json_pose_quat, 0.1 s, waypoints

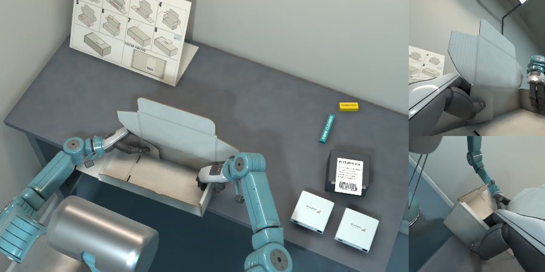R 551 0 832, 1 1 -100, -20 98 1, 4, tips 17 39 122, 21 57 124, 5 57 123. L 573 243 839, 23 -89 -39, -83 3 -55, 0, tips 22 -46 120, 20 -62 126, 4 -53 123. Base. Camera -143 -414 2454, 44 28 -85, 51 -86 -1
{"right": {"position": [0.551, 0.000, 0.832], "rotation": [0.004, -0.099, 0.995, 0.005], "gripper": 0.004, "thumb": [0.017, 0.039, 0.122], "index": [0.021, 0.057, 0.124], "middle": [0.005, 0.057, 0.123]}, "left": {"position": [0.573, 0.243, 0.839], "rotation": [0.182, 0.465, -0.693, 0.520], "gripper": 0.000, "thumb": [0.022, -0.046, 0.120], "index": [0.020, -0.062, 0.126], "middle": [0.004, -0.053, 0.123]}, "base": [0.000, 0.000, 0.000]}

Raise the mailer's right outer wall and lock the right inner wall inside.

{"right": {"position": [0.551, 0.003, 0.833], "rotation": [0.003, -0.098, 0.994, 0.047], "gripper": 0.001, "thumb": [0.018, 0.061, 0.112], "index": [0.020, 0.045, 0.118], "middle": [0.005, 0.052, 0.121]}, "left": {"position": [0.572, 0.239, 0.837], "rotation": [0.185, 0.464, -0.693, 0.520], "thumb": [0.013, -0.066, 0.110], "index": [0.020, -0.041, 0.117], "middle": [0.005, -0.050, 0.121]}, "base": [0.000, 0.000, 0.001]}
